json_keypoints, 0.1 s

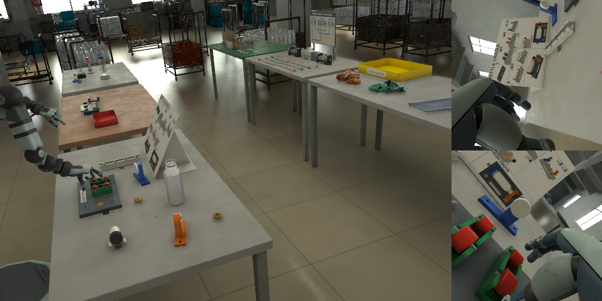R 424 -461 73, 30 -9 -95, 90 -32 31, 73, tips 12 -7 104, 17 85 106, 4 73 105, -8 33 55. L 524 156 173, 47 -5 -88, -43 86 -27, 30, tips 13 -10 105, 13 -68 105, 5 -36 62, -8 -34 55. Base. Camera -47 -1965 794, 57 72 -40, 75 -65 -10
{"right": {"points": [388.3, -450.4, 187.0, 382.4, -445.9, 58.5, 465.7, -475.8, 87.4], "thumb": [12.3, -7.0, 104.3], "index": [17.4, 84.9, 105.5], "middle": [4.2, 72.5, 105.2], "ring": [-8.1, 33.5, 55.1]}, "left": {"points": [468.0, 161.7, 279.0, 513.4, 177.3, 166.3, 534.7, 134.1, 180.0], "thumb": [12.6, -9.7, 104.7], "index": [12.6, -68.4, 105.3], "middle": [5.5, -36.3, 61.9], "ring": [-8.3, -33.6, 55.3]}, "base": [0.0, 0.0, 0.000]}

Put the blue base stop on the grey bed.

{"right": {"points": [388.3, -450.3, 187.1, 379.0, -444.6, 57.5, 469.0, -476.9, 88.6], "thumb": [12.2, -10.4, 103.5], "index": [19.9, 89.4, 103.7], "middle": [5.3, 88.8, 104.8], "ring": [-8.1, 33.5, 55.2]}, "left": {"points": [468.0, 161.8, 279.0, 513.4, 177.4, 166.2, 534.8, 134.0, 180.1], "thumb": [12.7, -9.6, 104.7], "index": [12.6, -68.5, 105.3], "middle": [5.5, -36.8, 61.4], "ring": [-8.3, -33.6, 55.4]}, "base": [0.0, -0.1, 0.000]}
